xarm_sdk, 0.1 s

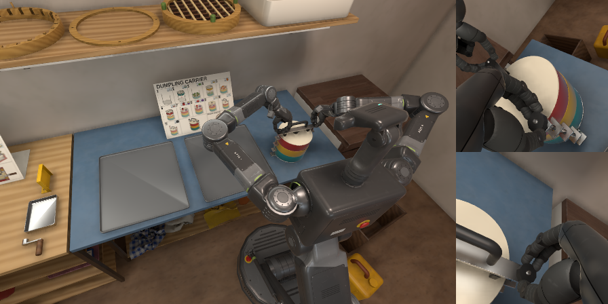R 433 -211 195, 0 1 -100, 99 -15 0, 18, tips 15 30 124, 25 64 125, 6 63 124, -10 42 57, -22 41 51. L 434 -11 196, 0 0 -100, 33 95 0, 19, tips 14 -30 124, 24 -64 125, 7 -63 125, -10 -42 56, -22 -42 51. Base. Camera -224 500 985, 58 -22 -78, -30 -95 5
right.set_servo_cartesian([433.3, -210.7, 195.3, -179.8, -0.6, 81.1])
right.set_gripper_position(162)
right.move_thumb(15.0, 30.5, 124.2)
right.move_index(24.5, 64.2, 125.4)
right.move_middle(6.4, 63.4, 124.4)
right.move_ring(-9.7, 42.2, 56.6)
right.move_little(-21.8, 41.4, 51.4)
left.set_servo_cartesian([434.0, -11.4, 196.2, -180.0, 0.1, 161.0])
left.set_gripper_position(165)
left.move_thumb(14.3, -30.2, 124.0)
left.move_index(23.7, -64.2, 125.4)
left.move_middle(6.5, -63.4, 125.4)
left.move_ring(-10.1, -42.2, 56.2)
left.move_little(-21.9, -42.1, 50.9)
base.move(0.0, 0.0, 0.0)

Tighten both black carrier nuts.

right.set_servo_cartesian([434.0, -210.8, 196.0, -179.8, -0.1, 50.1])
right.set_gripper_position(33)
right.move_thumb(18.2, 46.5, 119.2)
right.move_index(22.5, 56.2, 122.4)
right.move_middle(6.2, 57.4, 121.9)
right.move_ring(-10.7, 43.0, 55.7)
right.move_little(-21.2, 40.6, 52.0)
left.set_servo_cartesian([433.4, -11.0, 196.1, -180.0, 0.0, 130.5])
left.set_gripper_position(35)
left.move_thumb(15.6, -43.8, 119.4)
left.move_index(22.1, -55.4, 122.5)
left.move_middle(6.4, -56.1, 122.7)
left.move_ring(-10.6, -41.7, 56.8)
left.move_little(-21.2, -41.2, 51.4)
base.move(0.0, 0.1, 0.0)
